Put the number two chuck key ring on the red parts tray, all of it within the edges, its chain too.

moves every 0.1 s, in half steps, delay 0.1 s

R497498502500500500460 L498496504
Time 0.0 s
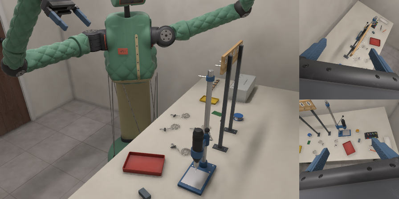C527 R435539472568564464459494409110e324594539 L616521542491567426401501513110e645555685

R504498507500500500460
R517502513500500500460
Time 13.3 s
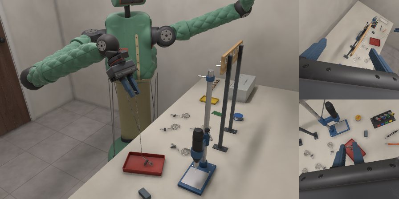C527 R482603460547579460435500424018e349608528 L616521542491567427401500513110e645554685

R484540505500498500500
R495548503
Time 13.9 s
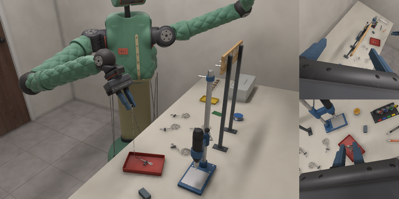C527 R479619460547579461436500423018e344617531 L616521542491567427401500513110e645554685

R518590499
R516594500
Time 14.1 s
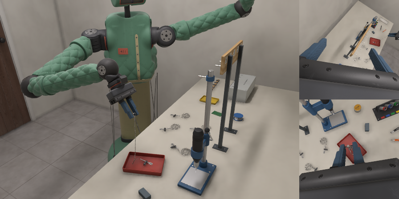C527 R481629460547579461436500423018e345622532 L616521542491567427401500513110e645554685

R512596500
R505596501
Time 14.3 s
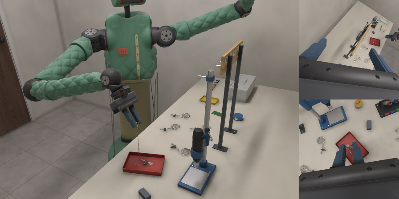C527 R483640460547579461436500423018e346627533 L616521542491567427401500513110e645554685

R499594503
R498596504
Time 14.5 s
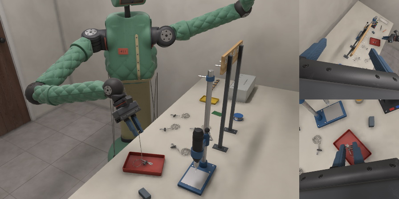C527 R484650459547579461436500423018e346633534 L616521542491567427401500513110e645554685

R498590504
R495580503
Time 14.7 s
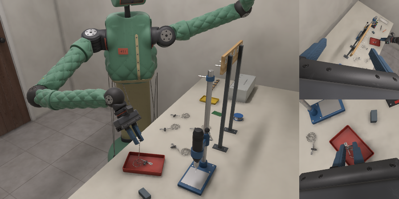C527 R484661459547579461436500423018e346638536 L616521542491567427401500513110e645554685

R488570503
R480558505
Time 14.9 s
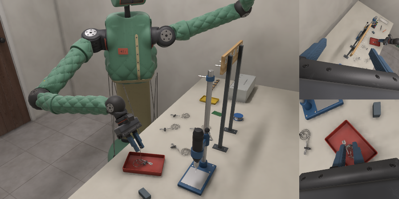C527 R484670460547579461436500423018e346643538 L616521542491567427401500513110e645554685

R474544506
R475536505
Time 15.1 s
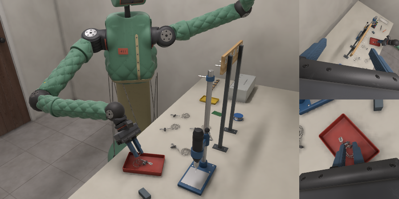C527 R482677460547579461436500423018e344646540 L616521542491567427401500513110e645554685

R481530504e494508506
R490520503e501504502
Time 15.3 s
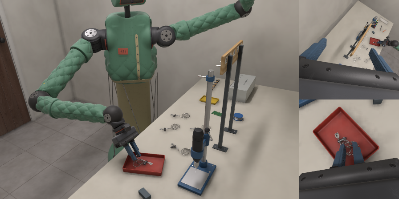C527 R479682460547579461436500423018e342648542 L616521542491567427401500513110e645554685

R495512503
R497506502
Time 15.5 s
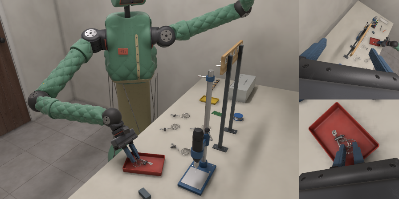C527 R478684460547579461436500423018e341648543 L616521542491567427401500513110e645554685

hold
hold
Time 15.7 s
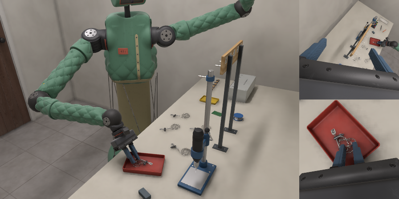C527 R478686461547579461436500423018e341648543 L616521542491567427401500513110e645554685

hold
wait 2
R501496502
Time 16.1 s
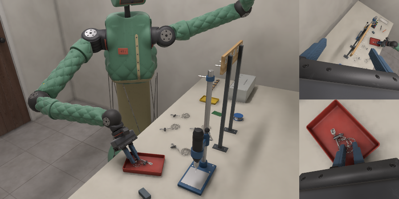C527 R478685460547579461436500423018e341648543 L616521542491567427401500513110e645554685

hold
hold
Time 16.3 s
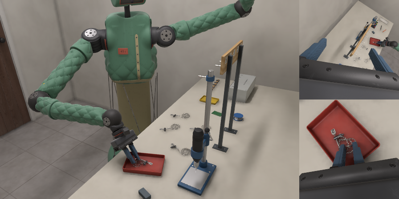C527 R478685460547579461436500423018e341648543 L616521542491567427401500513110e645554685

hold
R499496503500500500516
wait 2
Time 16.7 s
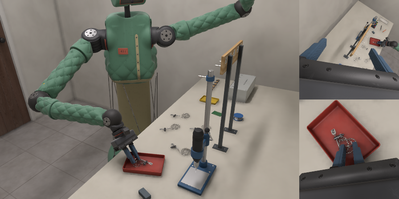C527 R478685461547579461436500423018e342648543 L616521542491567427401500513110e645554685

R497498502
hold
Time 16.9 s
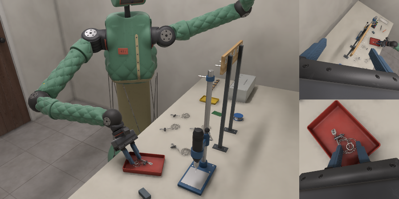C527 R479685461547579461436500423034e342648543 L616521542491567427401500513110e645554685

hold
hold
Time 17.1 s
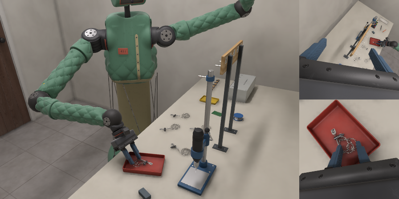C527 R478685461547579461436500423034e341648543 L616521542491567427401500513110e645554685

hold
R497478502
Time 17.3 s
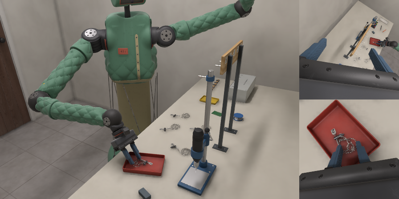C527 R478685461547579461436500423034e342648543 L616521542491567427401500513110e645554685

R494454506
R485426511
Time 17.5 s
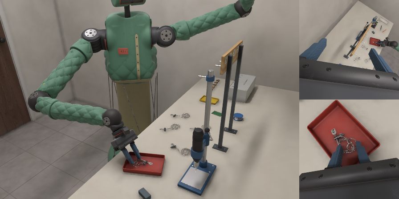C527 R478684461547579461436500423034e341648543 L616521542491567427401500513110e645554685

R478406518
R470396524
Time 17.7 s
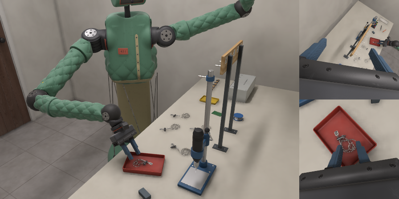C527 R477677462547579461436500423034e340645542 L616521542491567427401500513110e645554685

R468400528
R471422522
